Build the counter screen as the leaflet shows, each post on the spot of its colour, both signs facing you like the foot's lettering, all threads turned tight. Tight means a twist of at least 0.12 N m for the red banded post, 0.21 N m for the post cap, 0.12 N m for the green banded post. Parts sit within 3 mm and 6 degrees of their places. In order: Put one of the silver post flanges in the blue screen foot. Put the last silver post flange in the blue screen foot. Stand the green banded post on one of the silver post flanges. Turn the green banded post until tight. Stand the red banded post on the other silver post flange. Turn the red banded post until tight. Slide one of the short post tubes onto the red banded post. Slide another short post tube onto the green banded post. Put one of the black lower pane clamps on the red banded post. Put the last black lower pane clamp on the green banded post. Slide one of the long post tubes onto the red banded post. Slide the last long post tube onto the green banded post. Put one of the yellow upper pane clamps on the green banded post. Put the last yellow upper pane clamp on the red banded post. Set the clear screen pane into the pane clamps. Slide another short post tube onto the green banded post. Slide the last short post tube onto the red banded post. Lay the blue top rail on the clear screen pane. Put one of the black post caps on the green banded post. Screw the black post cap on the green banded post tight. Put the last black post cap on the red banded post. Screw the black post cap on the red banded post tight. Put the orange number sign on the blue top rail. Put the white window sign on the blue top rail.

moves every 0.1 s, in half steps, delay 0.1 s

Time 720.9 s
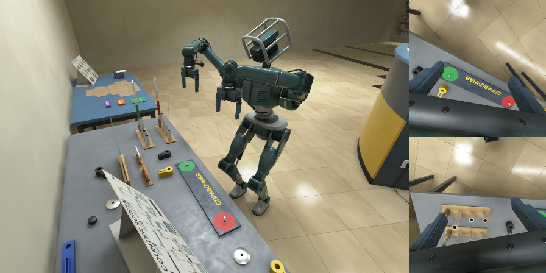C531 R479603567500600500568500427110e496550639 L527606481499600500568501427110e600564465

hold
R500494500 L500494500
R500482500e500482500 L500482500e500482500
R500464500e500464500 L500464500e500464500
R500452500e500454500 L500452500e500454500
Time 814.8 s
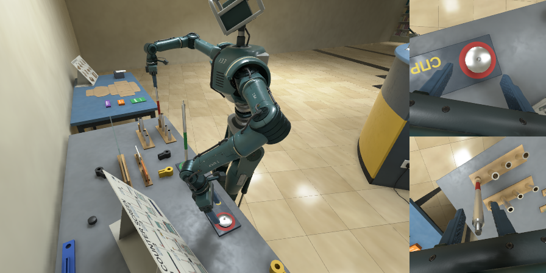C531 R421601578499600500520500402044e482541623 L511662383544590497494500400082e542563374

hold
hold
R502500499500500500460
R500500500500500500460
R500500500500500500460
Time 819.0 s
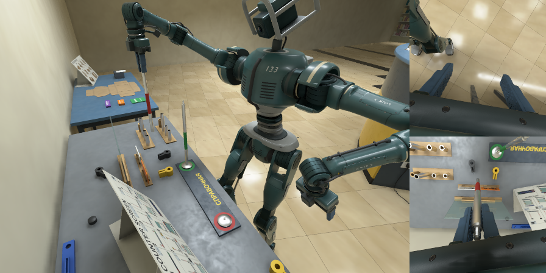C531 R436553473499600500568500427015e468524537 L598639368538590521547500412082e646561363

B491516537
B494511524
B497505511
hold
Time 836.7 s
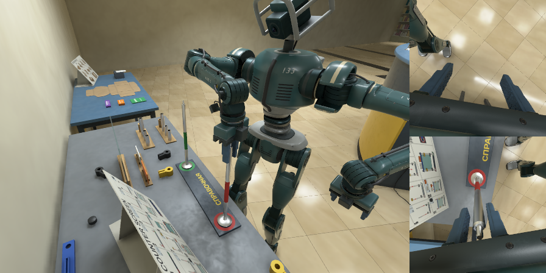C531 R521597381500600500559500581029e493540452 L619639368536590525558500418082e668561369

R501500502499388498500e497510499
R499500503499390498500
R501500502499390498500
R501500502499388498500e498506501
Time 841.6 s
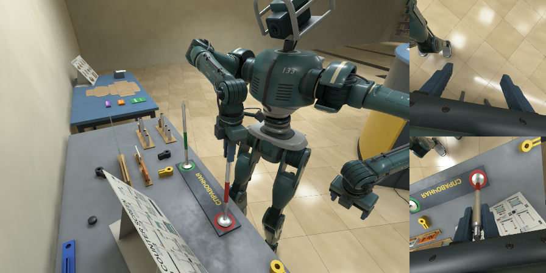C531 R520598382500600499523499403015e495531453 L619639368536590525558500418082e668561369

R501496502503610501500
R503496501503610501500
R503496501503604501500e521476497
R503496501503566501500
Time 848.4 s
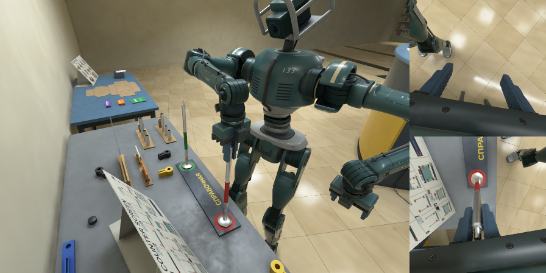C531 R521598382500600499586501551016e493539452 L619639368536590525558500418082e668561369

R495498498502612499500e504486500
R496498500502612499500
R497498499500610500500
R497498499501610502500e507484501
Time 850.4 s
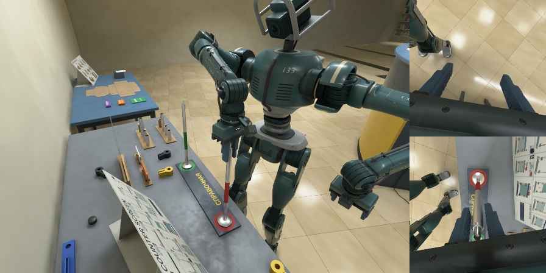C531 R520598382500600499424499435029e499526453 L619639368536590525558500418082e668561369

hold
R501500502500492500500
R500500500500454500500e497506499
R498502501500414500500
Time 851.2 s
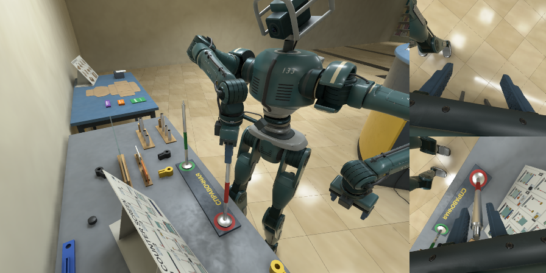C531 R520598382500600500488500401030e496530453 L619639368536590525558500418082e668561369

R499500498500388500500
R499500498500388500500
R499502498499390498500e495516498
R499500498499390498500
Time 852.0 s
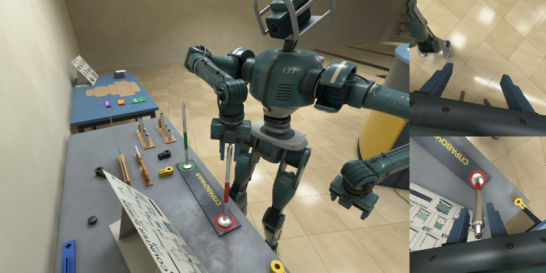C531 R520598382500600500600500495030e493537452 L619639368536590525558500418082e668561369

R502502499499388498500e497512499
R500502500497390499500
R503500501497390499500
R503500501499388498500e497512499
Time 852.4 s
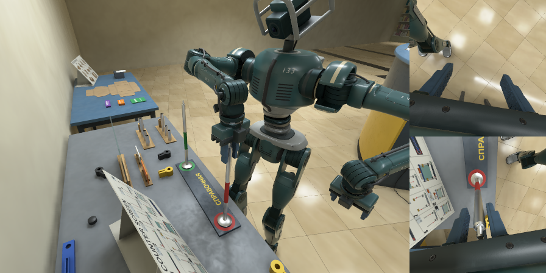C531 R520598381500600500572500569030e492540452 L619639368536590525558500418082e668561369

R501500502500388500500
R501500502500388500500e498508501
R501500502499388498500
R501500502499390498500e496506502
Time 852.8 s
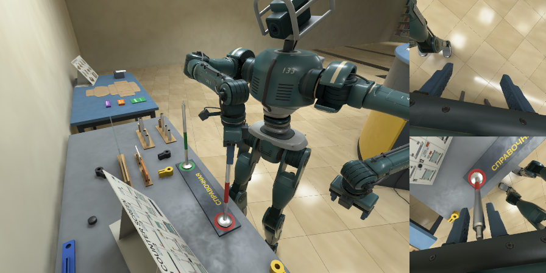C531 R521598382500600500498500600030e492543452 L619639368536590525558500418082e668561369

R499502503499390498500
R499500503499388498500
R499500503499388498500e496508502
R498500501499388498500
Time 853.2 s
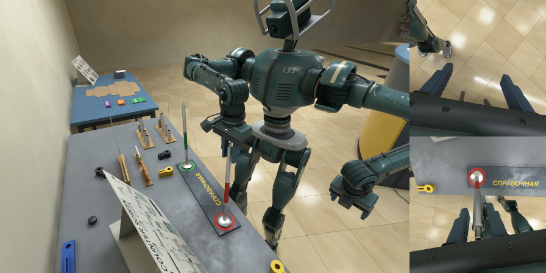C531 R521598382500600500426500567030e491545452 L619639368536590525558500418082e668561369

R500500500499390498500e500502500
R500500500499398498500
R498500501499434498500
R499502503500474500500
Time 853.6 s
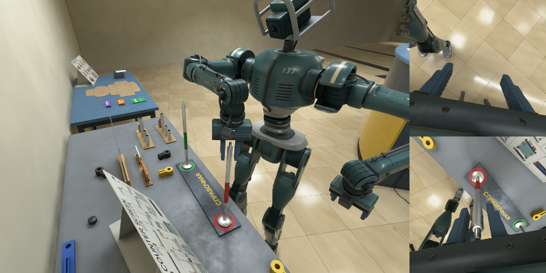C531 R521598382500600500400500494030e491546452 L619639368536590525558500418082e668561369

R500500500
hold
hold
hold
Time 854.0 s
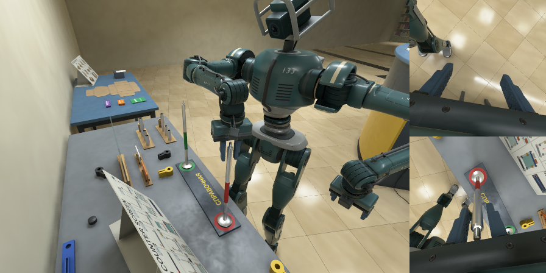C531 R520598382500600500402500482030e491546452 L619639368536590525558500418082e668561369

R502500499499500498495
hold
R500500500500500500500
R500500500500500500495
hold
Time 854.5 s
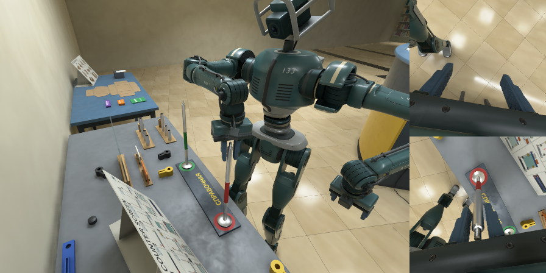C531 R521598382500600500402500482025e490546452 L619639368536590525558500418082e668561369

R500500500500500500495
hold
R500500500500500500495
hold
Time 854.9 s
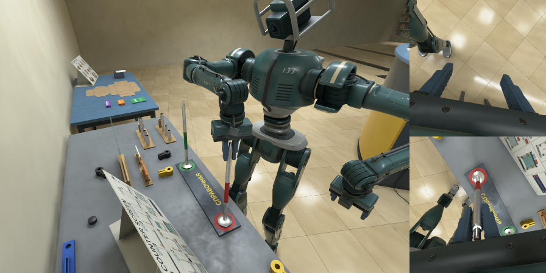C531 R520598382500600500402500483016e490546452 L619639368536590525558500418082e668561369

hold
R502500499500508500500
R502500499500546500500
R502500499500586500500e502492499
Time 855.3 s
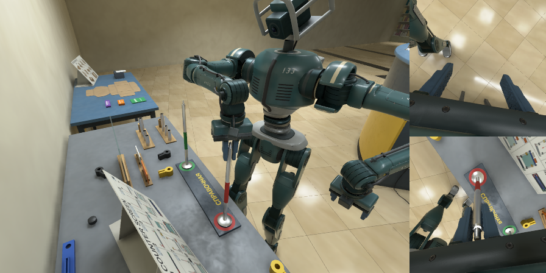C531 R520598382499600500401499489016e491546452 L619639368536590525558500418082e668561369

R504500498500606500500
R504500498501612502500
R503498497501612502500e505490498
R503498497501612502500
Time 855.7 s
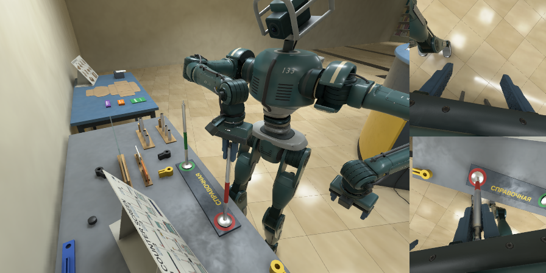C531 R521598382500600499421500562016e491545452 L619639368536590525558500418082e668561369

R503498497503610501500e507488497
R502498495503610501500
R500498496503612503500
R500498496503612503500e510484498
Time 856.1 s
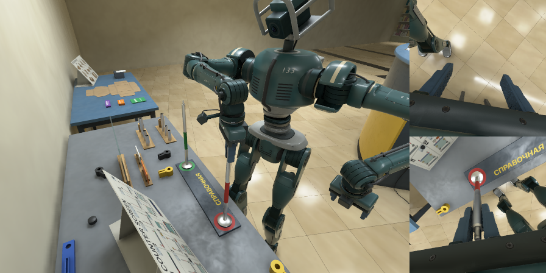C531 R521598382501600499491501600016e491543452 L619639368536590525558500418082e668561369

R500498496503612503500
R499498494503612503500
R498498495503612503500e511488495
R498498495503610501500
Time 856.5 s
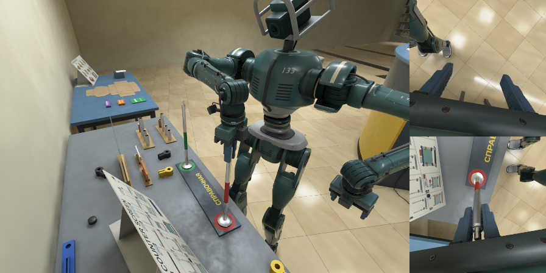C531 R521598382500600499567501574016e492541452 L619639368536590525558500418082e668561369

R498498496502612499500
R498498496502612499500e506486499
R498498496502612499500
R497498497502612499500
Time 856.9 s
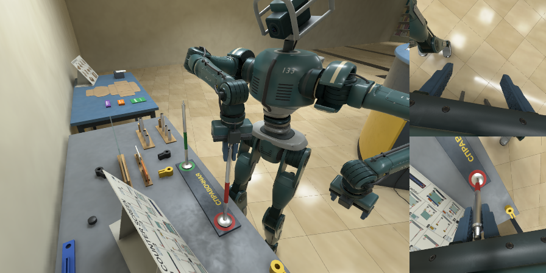C531 R520598382500600500600500502016e493538452 L619639368536590525558500418082e668561369

R497498497503612501500e507486501
R497498499503612501500
R497496499501612502500e507480501
R497496499501612502500
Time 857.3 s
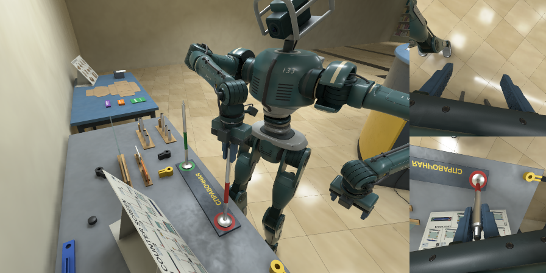C531 R520598382500600500569500428015e494536452 L619639368536590525558500418082e668561369

R497496499501612502500e510478502
R500496500502610504500
R500496500503612503500e515478500
R503496501503612503500
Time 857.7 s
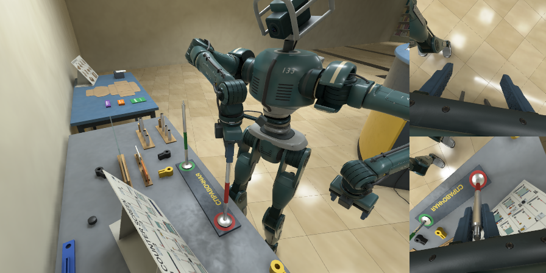C531 R520598382501600499495499400016e495532453 L619639368536590525558500418082e668561369

R503496501503612503500e519476498
R503496501505606502500
R501496502504568500500
R501498502504526498500
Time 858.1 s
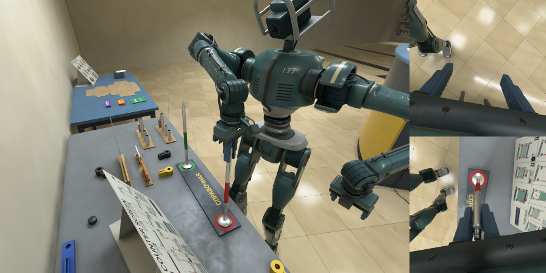C531 R520598382500600499427499431016e498527453 L619639368536590525558500418082e668561369

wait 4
R499496503
R500496504
hold
hold
R500496504502500499529
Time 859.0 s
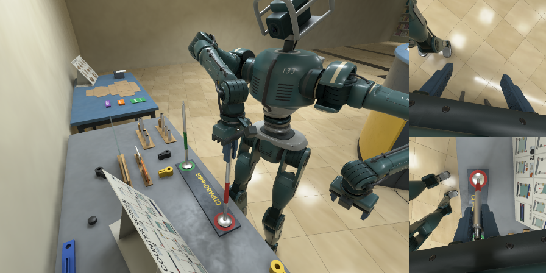C531 R520598382500600499424499435016e498527453 L619639368536590525558500418082e668561369

hold
hold
hold
hold
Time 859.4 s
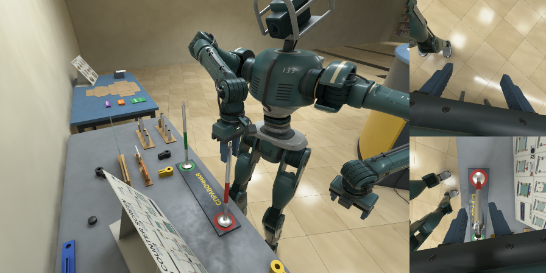C531 R520598383500600499424500435042e498526454 L619639368536590525558500418082e668561369

hold
R500480500
R500446500
R499418498e516464510
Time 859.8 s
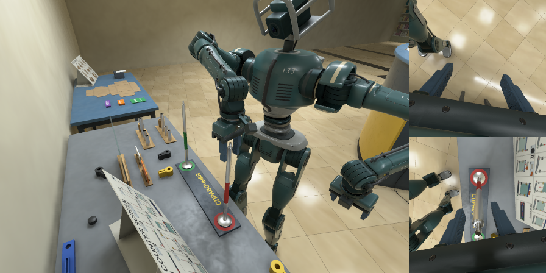C531 R520595383500600500424500435045e498526454 L619639368536590525558500418082e668561369

R500412500
R483442512498494496503
R452498530494480492500
R427538546491472489500
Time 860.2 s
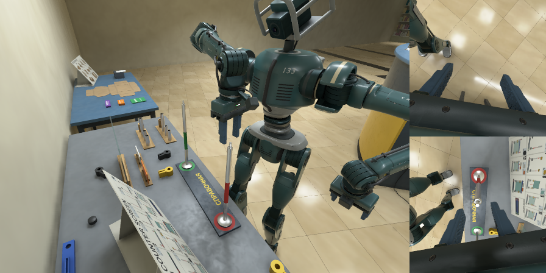C531 R518581384502600498427500432048e499520457 L620639368536590525558500418082e668561369

R421550553488468488500e414524572
R424550556490468487500e421530573
R431550560492468486500e428538574
R431550562491468484500e435544574
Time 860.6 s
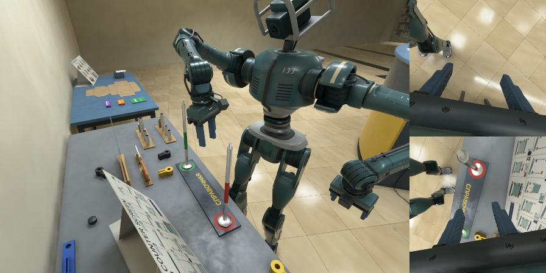C531 R502591396512599492445500417048e482524471 L619639368536590525558500418082e668561369

R432548564491468484500e443548572
R434548567493468484500e451552571
R437548570495468485500e461550568
R441548573495468485500e469548562
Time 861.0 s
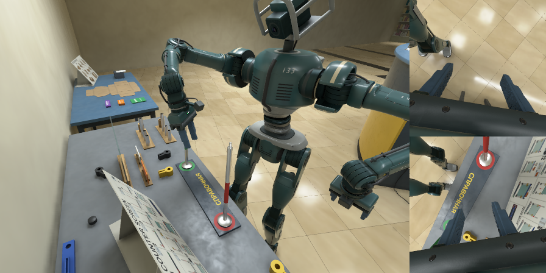C531 R487601409525596491466500406048e469535487 L619639368536590525558500418082e668561369

R443546577497468484500e475546557
R445546578497468484500e481544555
R446546579497468484500e485542544
R449548582499468483500e490540540
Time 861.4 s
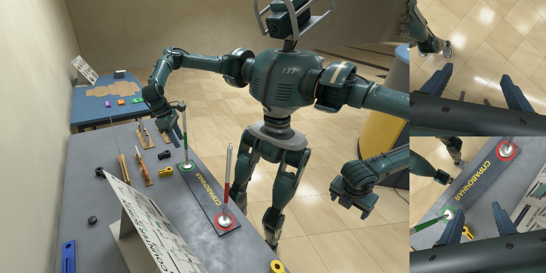C531 R475611425538592496489500401048e464545500 L619639368536590525558500418082e668561369

R450546584501468482500e493536534
R451546586501468484500e495534528
R454544587501468484500e497532523
R457544590503468483500e499530516
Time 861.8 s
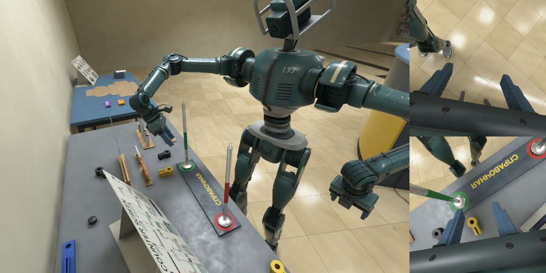C531 R464621443549587506513500401048e462553508 L619639368536590525558500418082e668561369

R458544592503468483500e499526512
R461542593504468485500
R462544596507468486500
R462542596507470486500
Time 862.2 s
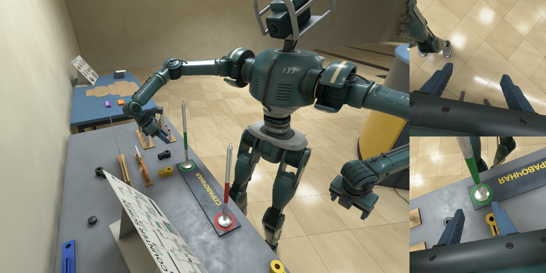C531 R455630463556580521536500407048e462559511 L619639368536590525558500418082e668561369

R465542597507470486500
R468542598507470486500
R470540599508470488500e499524498
R470540599510470489500e503520497
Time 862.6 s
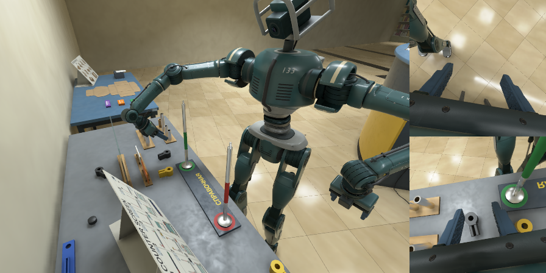C531 R447640484558573538555500417048e462565512 L619639368536590525558500418082e668561369

R470540599510470489500
R473540600510470489500
R474538602511470491500
R476538603511470491500
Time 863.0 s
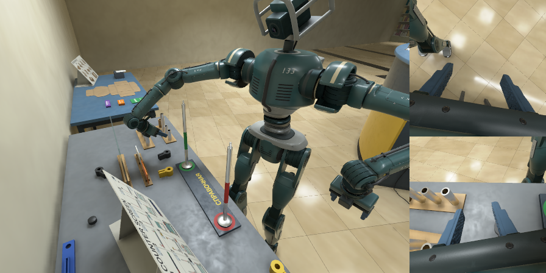C531 R441648505553564555572500431048e463571512 L619639368536590525558500418082e668561369

R478538602511472491500
R482530581508478494500
R491514539
hold
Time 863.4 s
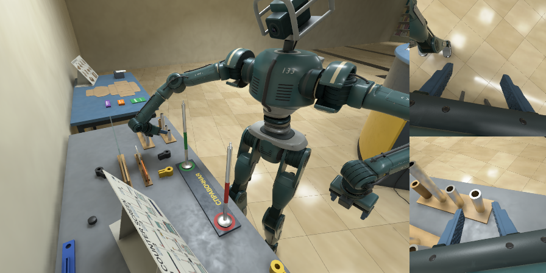C531 R437655524546557568583500444048e464578514 L619639368536590525558500418082e668561369

hold
hold
hold
hold
R499502498
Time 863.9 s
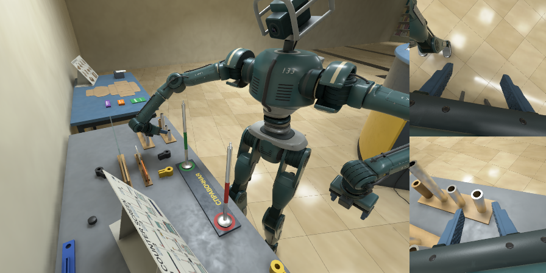C531 R437655524545557568583500445048e464578515 L619639368536590525558500418082e668561369

hold
hold
hold
R515520518500498500500
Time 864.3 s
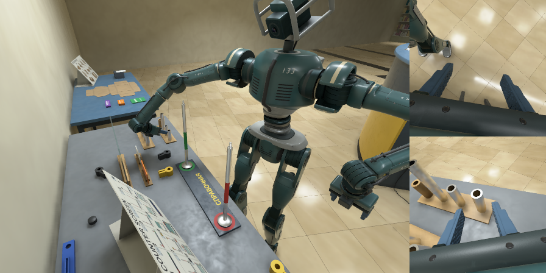C531 R437656524545557568583500445048e464578514 L619639368536590525558500418082e668561369

R527540536
R530546548502498499500
R528540547
R523530536
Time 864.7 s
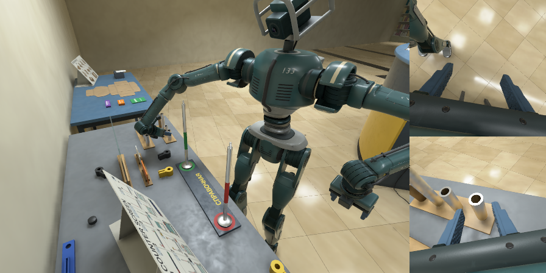C531 R442663531545557569584500446048e465580519 L619639368536590525558500418082e668561369

R518520525
R509510511
hold
hold
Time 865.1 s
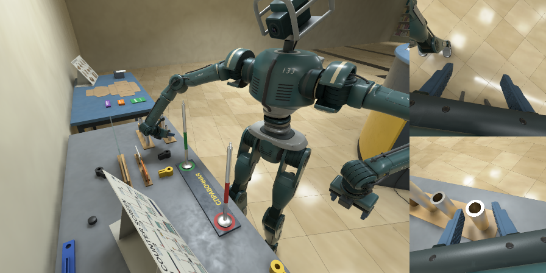C531 R445667536545557569584500446048e466581522 L619639368536590525558500418082e668561369

R500500500500500500460
R500500500500500500460
R500500500500500500460
R500500500500500500464
hold
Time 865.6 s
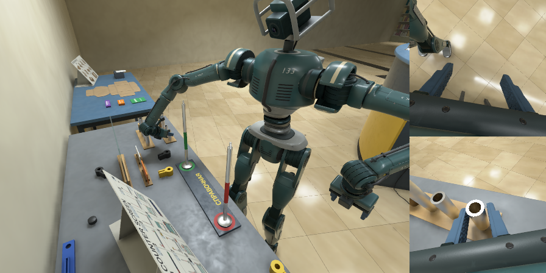C531 R445667536545557569584500446027e466581522 L619639368536590525558500418082e668561369

hold
hold
hold
R500480500
R500458500
